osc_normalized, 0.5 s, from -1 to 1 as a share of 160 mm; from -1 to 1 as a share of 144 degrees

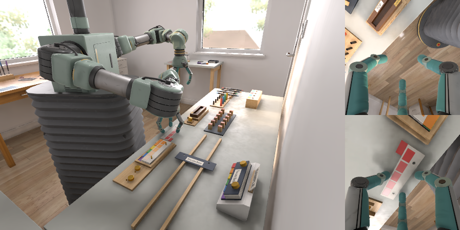R 374 -7 20, -1 0 -100, -90 43 1, 61, tips 0 -39 146, 33 20 146, -34 19 146. L 405 282 169, 0 0 -100, -62 -78 0, 75, tips 0 46 146, 39 -23 146, -39 -23 146. Base. Camera 471 -782 460, -10 90 -43, 100 10 -3

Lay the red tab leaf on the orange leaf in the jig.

[0.002, -0.001, -0.034, 0.000, 0.000, 0.000, 0.14, 0.000, 0.001, 0.006, 0.000, 0.000, 0.000, 0.006, -0.002, 0.004, -0.002, -0.001, 0.001, 0.000, 0.000, 0.000, -0.05, 0.000, 0.000, 0.000, 0.000, 0.000, 0.000, 0.000, 0.000, 0.000, 0.000, 0.000, 0.000]
